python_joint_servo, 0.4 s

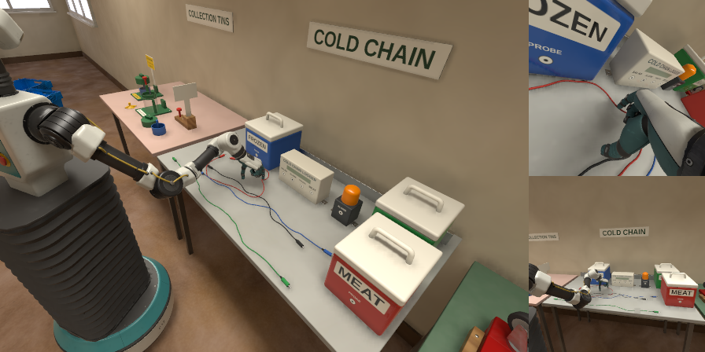R joints 23 39 77 5 -80 59, 477 -597 33, 0 0 -100, 38 -92 0, 53, tips 15 1 124, 15 93 125, 6 44 74, -10 40 66, -21 39 60. Torso joints 331. Base. Camera -439 -959 771, 76 25 -60, 35 -94 4
arm.servo_j([0.398, 0.680, 1.344, 0.082, -1.404, 1.031])
arm.gripper.move(0.053)
arm.move_thumb(0.015, 0.001, 0.124)
arm.move_index(0.015, 0.093, 0.125)
arm.move_middle(0.006, 0.044, 0.074)
arm.move_ring(-0.010, 0.040, 0.066)
arm.move_little(-0.021, 0.039, 0.060)
torso.move(0.331)
base.move(0.000, 0.000, 0.000)

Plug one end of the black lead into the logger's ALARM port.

arm.servo_j([0.405, 0.691, 1.366, 0.092, -1.433, 1.027])
arm.move_index(0.016, 0.094, 0.125)
